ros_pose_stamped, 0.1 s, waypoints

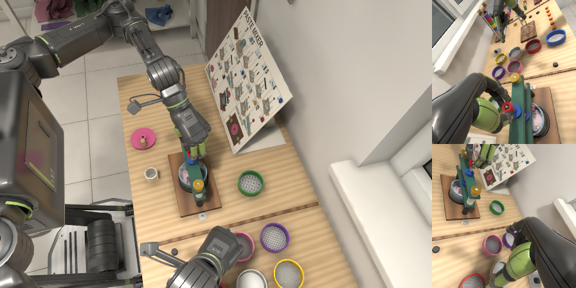R 418 -283 192, 0 0 -100, 71 71 0, 72, tips 15 -12 123, 15 106 124, 6 44 74, -10 40 66, -22 39 59. L 423 -6 187, 0 -5 -100, -44 90 -5, 15, tips 15 -32 124, 24 -62 125, 6 -61 125, -10 -43 56, -22 -42 51. Base. Camera 366 -435 916, 15 51 -85, 97 -26 2
right_pose: {position: {x: 0.4179, y: -0.2829, z: 0.1919}, orientation: {x: 0.383, y: 0.924, z: -0.001, w: 0.001}}
right_gripper: {position: 0.0722}
right_thumb: {thumb_x: 0.0154, thumb_y: -0.0125, thumb_z: 0.1229}
right_index: {index_x: 0.0150, index_y: 0.1059, index_z: 0.1236}
right_middle: {middle_x: 0.0059, middle_y: 0.0436, middle_z: 0.0745}
right_ring: {ring_x: -0.0099, ring_y: 0.0401, ring_z: 0.0660}
right_little: {little_x: -0.0215, little_y: 0.0394, little_z: 0.0591}
left_pose: {position: {x: 0.4233, y: -0.0061, z: 0.1874}, orientation: {x: 0.226, y: -0.974, z: 0.025, w: 0.006}}
left_gripper: {position: 0.0147}
left_thumb: {thumb_x: 0.0153, thumb_y: -0.0321, thumb_z: 0.1235}
left_index: {index_x: 0.0240, index_y: -0.0622, index_z: 0.1250}
left_middle: {middle_x: 0.0061, middle_y: -0.0614, middle_z: 0.1247}
left_ring: {ring_x: -0.0104, ring_y: -0.0427, ring_z: 0.0559}
left_little: {little_x: -0.0217, little_y: -0.0416, little_z: 0.0514}
base: {forward: 0.0000, left: 0.0000, turn_left: 0.000}

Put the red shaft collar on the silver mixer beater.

right_pose: {position: {x: 0.4174, y: -0.2823, z: 0.1924}, orientation: {x: 0.383, y: 0.924, z: -0.001, w: 0.001}}
right_gripper: {position: 0.0711}
right_thumb: {thumb_x: 0.0155, thumb_y: -0.0119, thumb_z: 0.1235}
right_index: {index_x: 0.0149, index_y: 0.1058, index_z: 0.1236}
right_middle: {middle_x: 0.0066, middle_y: 0.0431, middle_z: 0.0750}
right_ring: {ring_x: -0.0099, ring_y: 0.0401, ring_z: 0.0654}
right_little: {little_x: -0.0217, little_y: 0.0396, little_z: 0.0586}
left_pose: {position: {x: 0.4233, y: -0.0061, z: 0.1734}, orientation: {x: 0.226, y: -0.974, z: 0.025, w: 0.006}}
left_gripper: {position: 0.0010}
left_thumb: {thumb_x: 0.0162, thumb_y: -0.0377, thumb_z: 0.1225}
left_index: {index_x: 0.0228, index_y: -0.0605, index_z: 0.1246}
left_middle: {middle_x: 0.0060, middle_y: -0.0595, middle_z: 0.1236}
left_ring: {ring_x: -0.0106, ring_y: -0.0430, ring_z: 0.0557}
left_little: {little_x: -0.0213, little_y: -0.0416, little_z: 0.0514}
base: {forward: -0.0002, left: -0.0002, turn_left: 0.000}
